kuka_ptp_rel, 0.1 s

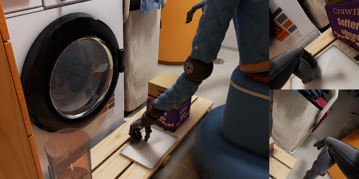R joints 62 81 -71 142 -161 63 -102, 494 -302 515, 0 0 -100, 100 0 0, 96, tips 17 -13 122, 29 106 123, 6 107 125, -18 107 121. L joints 30 7 -22 39 -17 -12 40, 475 233 85, -13 0 -99, -99 0 13, 19, tips 17 -29 123, 25 -65 124, 6 -64 124, -14 -66 121. Torso joints 23. Camera -51 1021 891, 51 -70 -50, -81 -59 1

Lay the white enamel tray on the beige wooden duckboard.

L: PTP_REL {A1 1.20, A2 -0.30, A3 -0.12, A4 -1.68, A5 0.19, A6 0.48, A7 -0.11}
L: GRIP(20.0)
